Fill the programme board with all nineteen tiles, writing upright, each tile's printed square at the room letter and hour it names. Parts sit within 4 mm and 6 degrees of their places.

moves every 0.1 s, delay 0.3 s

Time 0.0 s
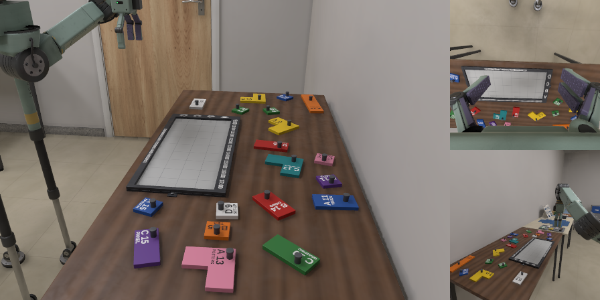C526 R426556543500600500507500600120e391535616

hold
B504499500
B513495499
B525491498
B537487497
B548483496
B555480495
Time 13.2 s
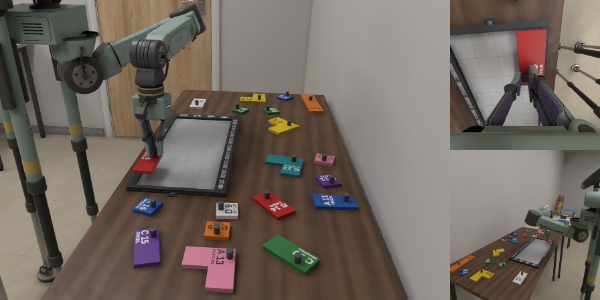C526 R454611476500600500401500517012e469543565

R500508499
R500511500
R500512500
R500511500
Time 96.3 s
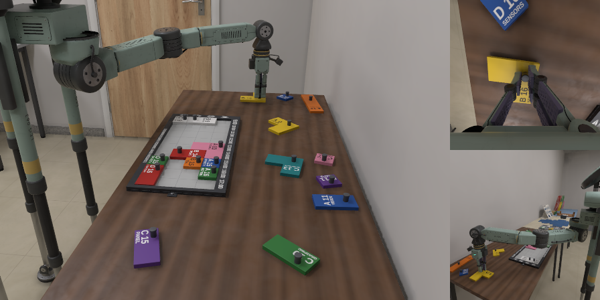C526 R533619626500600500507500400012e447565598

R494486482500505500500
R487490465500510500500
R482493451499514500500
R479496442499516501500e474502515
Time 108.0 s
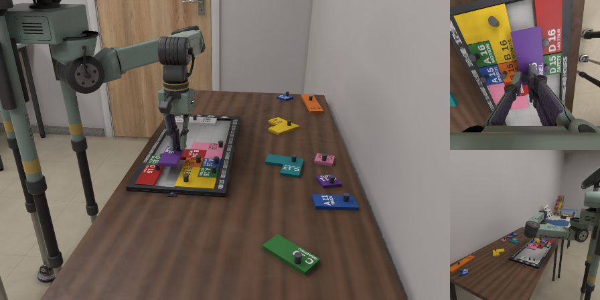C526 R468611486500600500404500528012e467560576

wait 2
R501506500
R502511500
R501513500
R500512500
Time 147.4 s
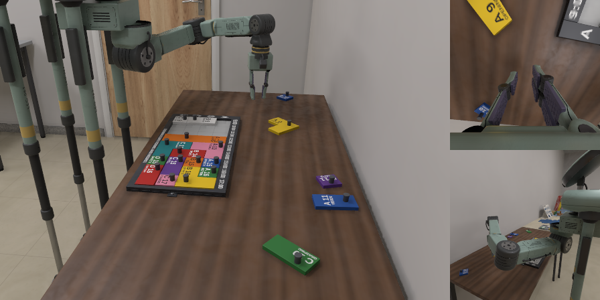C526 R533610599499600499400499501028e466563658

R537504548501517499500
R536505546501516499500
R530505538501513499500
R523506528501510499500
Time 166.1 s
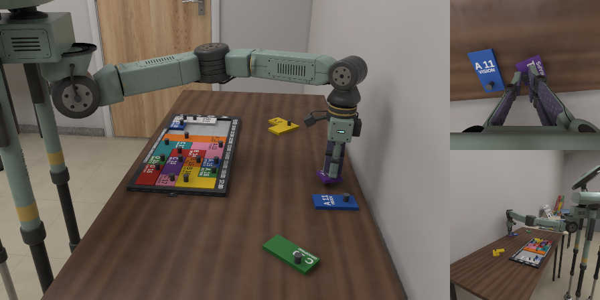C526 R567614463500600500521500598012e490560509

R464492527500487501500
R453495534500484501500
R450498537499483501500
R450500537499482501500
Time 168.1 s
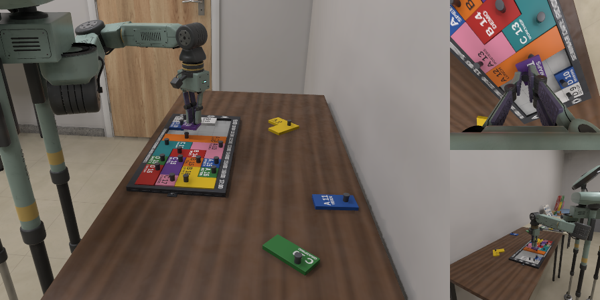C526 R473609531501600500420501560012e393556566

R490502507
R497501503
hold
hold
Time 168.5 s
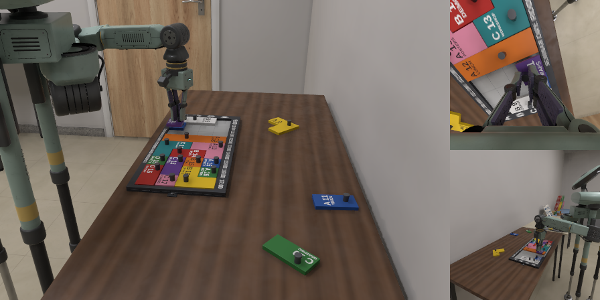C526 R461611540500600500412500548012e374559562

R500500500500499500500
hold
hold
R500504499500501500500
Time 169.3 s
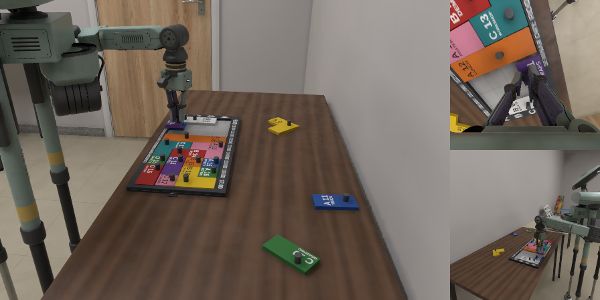C526 R461612540500600500412500548012e374560562

R500509500
R499506500
R497504500
R498502500
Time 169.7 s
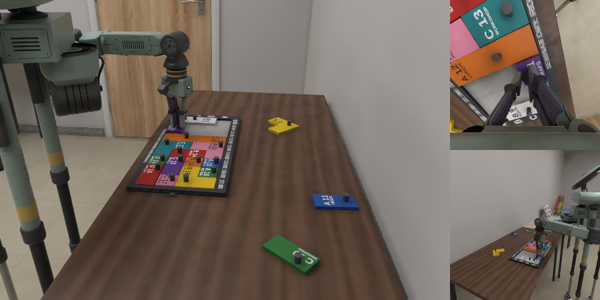C526 R461617540500600500412500548012e374562562

R500502500
hold
hold
hold
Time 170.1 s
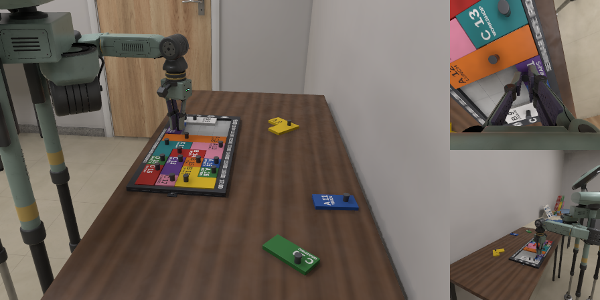C526 R461619540500600500412500548012e373563562

R500500500500500500516
hold
hold
hold
hold
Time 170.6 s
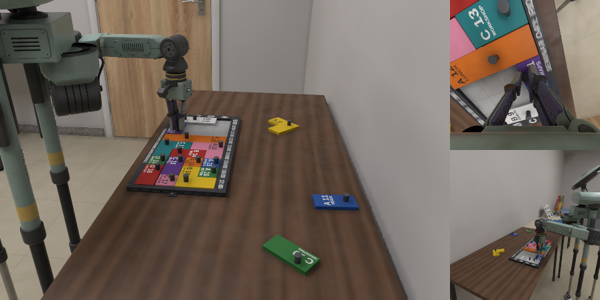C526 R461619540500600500412500548013e373563562

hold
R500497500
R500493500
R500489500
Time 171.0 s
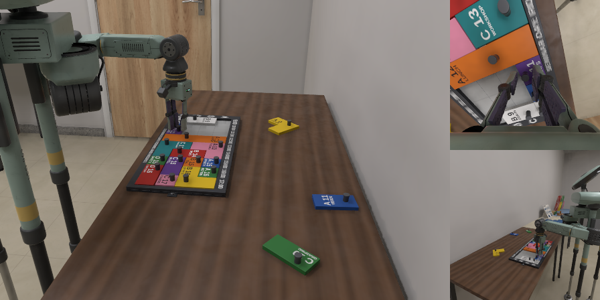C526 R461619540500600500412500548028e373563562

R500486500
R501485497500502500500
R504488491500504500500
R511492478500508500500
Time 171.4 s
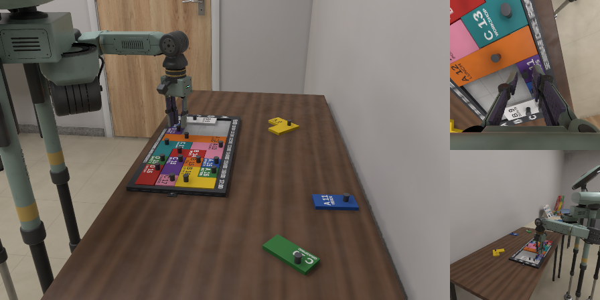C526 R461614540500600500412500548028e373561562

R518495463500513500500
R523497453500516500500
R524499451500517500500
R523500451499518500500
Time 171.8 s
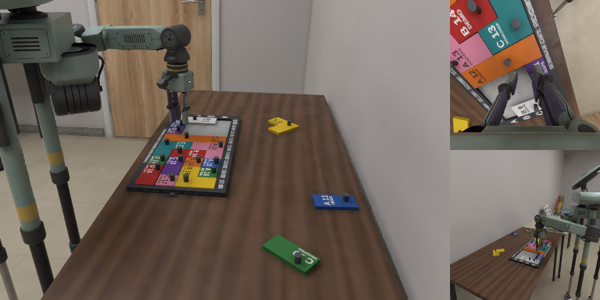C526 R465610530500600500419500559028e382558564

R523500450499518500500
R524500450500518500500
R525500450500518500500
R525500449499518500500
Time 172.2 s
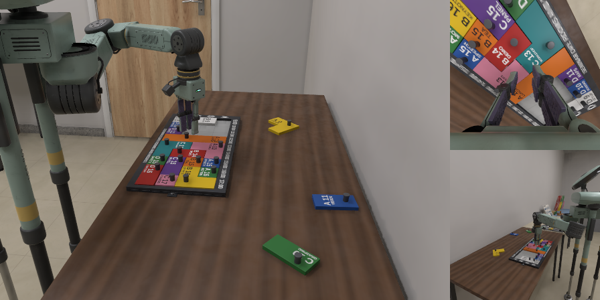C526 R474610511500600500435500576028e400555567

R525500449499518499500
R524500450499518499500
R524500451499518500500
R524500451499518500500
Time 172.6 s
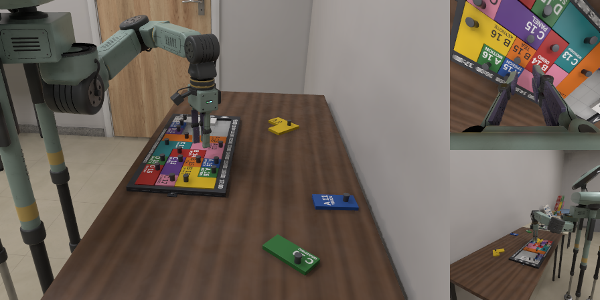C526 R486610486500600501461499592028e436551561

R525500450499518499500e549496465
R525500450499518499500
R524500451500517499500
R524500451500517499500
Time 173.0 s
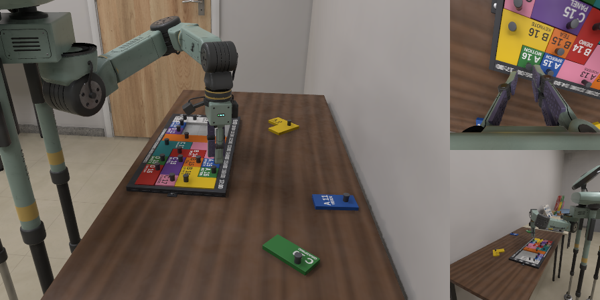C526 R497610464499600500488500599028e461550547

R524500451499518499500
R524500451499518500500
R525500451499518500500
R525500451499518499500
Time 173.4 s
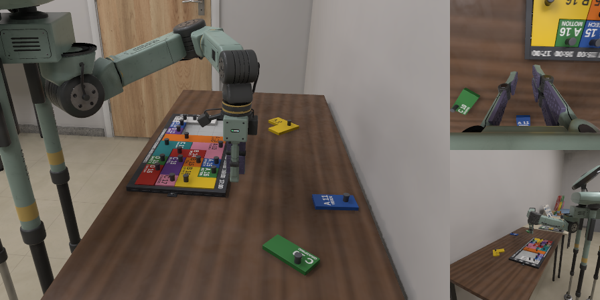C526 R506610445500600501511499599028e475550532

R525500450499518499500
R525501452500517499500
R525502452500517499500
R525504452499517499500
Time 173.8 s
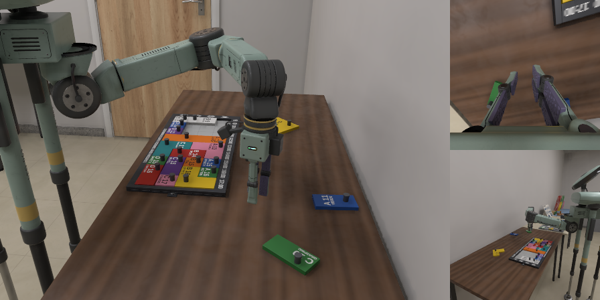C526 R518610420499600500541500591028e490553506

R524505454499517499500
R520506462499514499500
R515506473499510498500
R511504484499507498500
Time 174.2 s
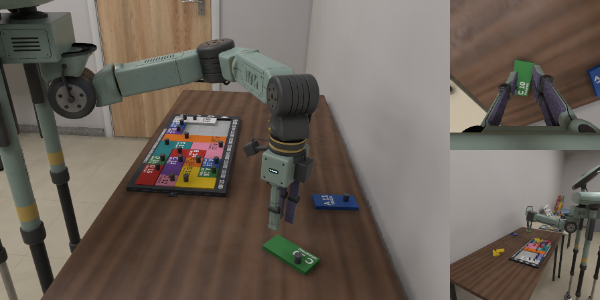C526 R529611399499600500563500577028e495556482

R506502492
R503502497
R502501500500500500500
R501500501
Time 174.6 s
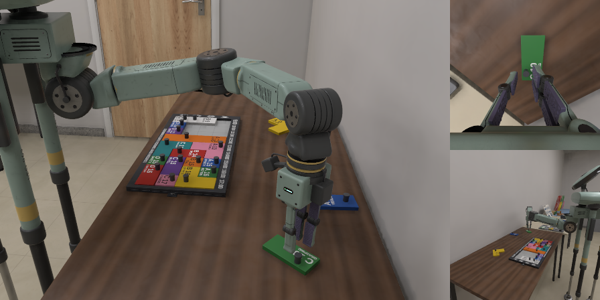C526 R533613390500600500572500570028e495558472

hold
hold
hold
R501505500
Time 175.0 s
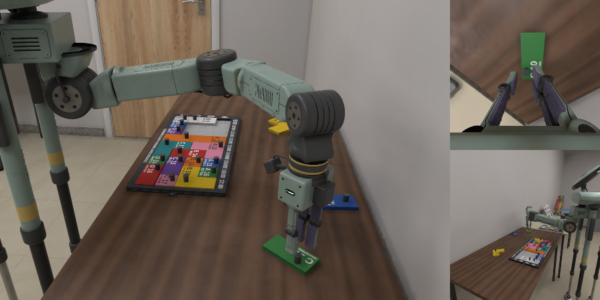C526 R533613390500600500572500570028e495558472

R501510501
R501514501
R501514500
R501512500
R500507500
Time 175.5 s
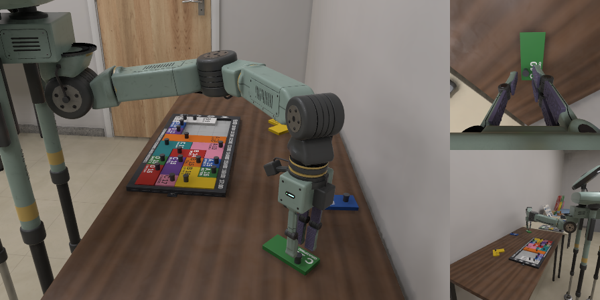C526 R534616390500600500572500570028e495560472

R500503500
R500501500
hold
hold
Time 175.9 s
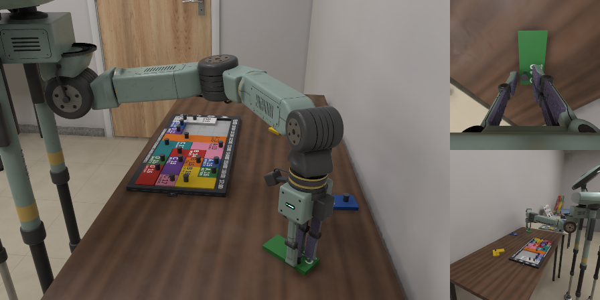C526 R534620390500600500572500570028e496562472

R500500500500500500472
hold
hold
hold
hold
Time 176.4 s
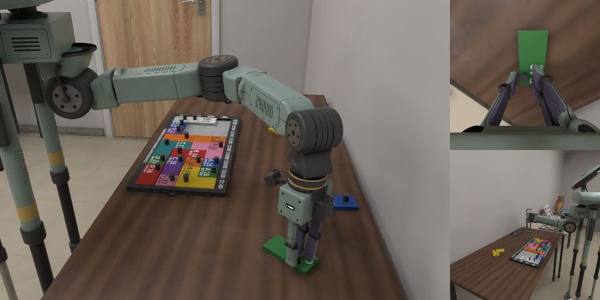C526 R534621390500600500572500570025e496562472

hold
hold
hold
R500496500
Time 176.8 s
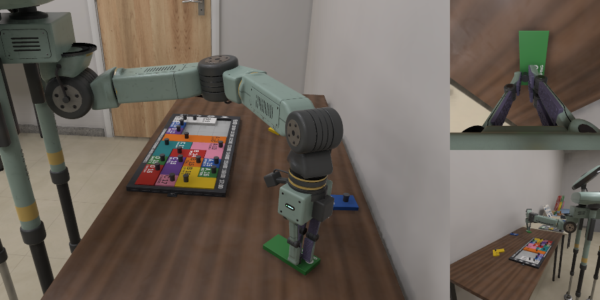C526 R534621390500600500572500570013e496562472

R500490500
R500484500
R500479500
R498479504500498500500
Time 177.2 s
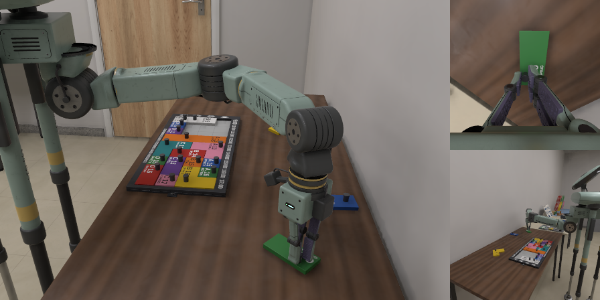C526 R534619390500600500572500570012e495561472

R496483512500495500500
R491488526500490500500
R484493542500484500500
R480496553500479501500
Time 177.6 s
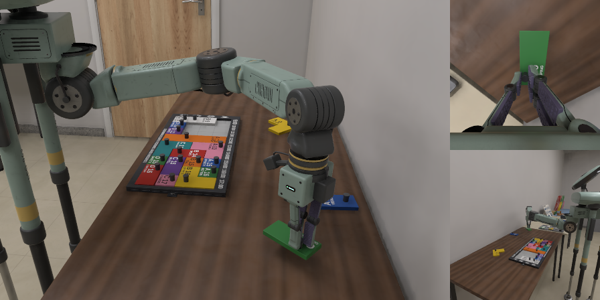C526 R533611392500600500570500571012e495557473

R479498558500477501500
R479499559501476501500
R478500559501476502500
R478500559500476502500
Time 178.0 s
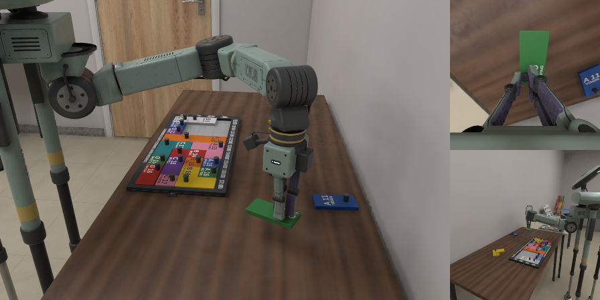C526 R525608414501600499546500589012e492553499

R479501559500476501500
R479501558501477501500
R479500558501477501500
R478500559500476501500
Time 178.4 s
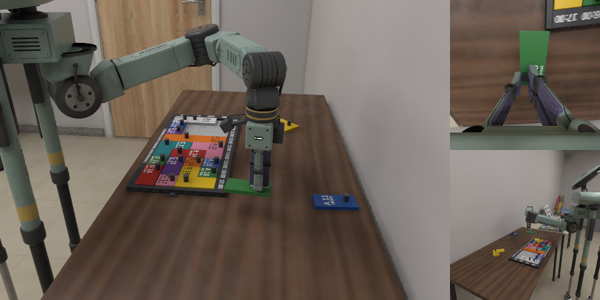C526 R516608439501600499511501599012e481551524

R478500558500476501500
R479500558501476501500
R479500558501477501500
R479500558500477501500
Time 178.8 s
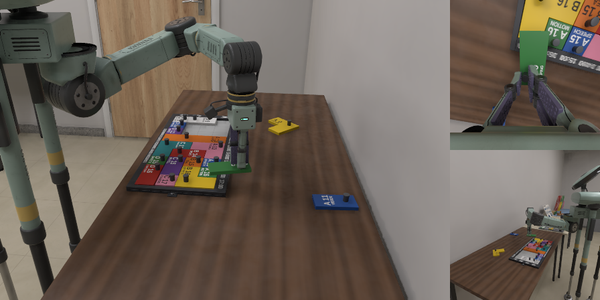C526 R507608462501600499480501598012e468550540

R478501559500476501500
R478501559500476501500e439499523
R479500557500477501500
R479499558501476501500
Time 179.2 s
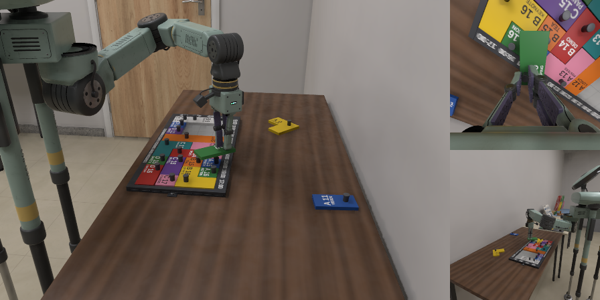C526 R497608491501600499443501582012e438550560

R479500558501477501500
R479501560501476500500
R479502558500477500500
R480503556500478500500
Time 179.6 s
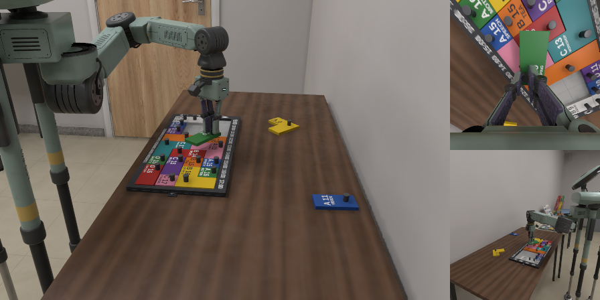C526 R488608513500600500420500561012e418550565

R480504554500478500500
R483504546501481501500
R487504535501486501500
R493503521501492500500
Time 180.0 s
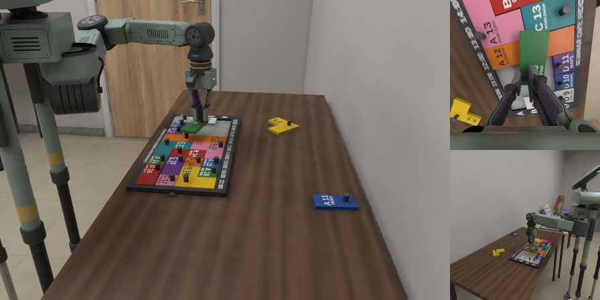C526 R479609538501600499405501530012e395552566

R497502510501496500500
R499501503
hold
R500500500500500500500
